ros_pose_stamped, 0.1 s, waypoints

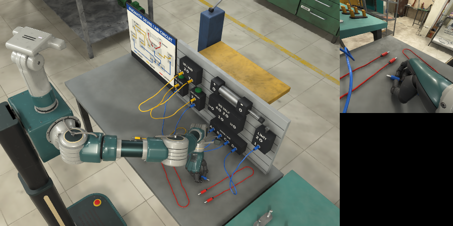R 506 -368 -5, 14 -41 -90, -95 -32 0, 0, tips 19 36 105, 20 57 107, 7 44 66, -10 41 58, -21 40 53. Base. Camera -76 -871 1277, 41 53 -74, 79 -61 0
pose: {position: {x: 0.5062, y: -0.3678, z: -0.0052}, orientation: {x: 0.792, y: -0.568, z: 0.180, w: 0.132}}
gripper: {position: 0.0000}
thumb: {thumb_x: 0.0190, thumb_y: 0.0357, thumb_z: 0.1049}
index: {index_x: 0.0201, index_y: 0.0567, index_z: 0.1068}
middle: {middle_x: 0.0066, middle_y: 0.0441, middle_z: 0.0659}
ring: {ring_x: -0.0095, ring_y: 0.0409, ring_z: 0.0584}
little: {little_x: -0.0213, little_y: 0.0401, little_z: 0.0532}
base: {forward: 0.0000, left: 0.0000, turn_left: 0.000}

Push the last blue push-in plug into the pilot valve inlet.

pose: {position: {x: 0.5060, y: -0.3685, z: 0.0033}, orientation: {x: 0.790, y: -0.572, z: 0.181, w: 0.129}}
thumb: {thumb_x: 0.0203, thumb_y: 0.0526, thumb_z: 0.0956}
index: {index_x: 0.0228, index_y: 0.0393, index_z: 0.0963}
middle: {middle_x: 0.0066, middle_y: 0.0441, middle_z: 0.0639}
ring: {ring_x: -0.0096, ring_y: 0.0410, ring_z: 0.0582}
little: {little_x: -0.0210, little_y: 0.0405, little_z: 0.0525}
base: {forward: 0.0002, left: 0.0000, turn_left: 0.001}
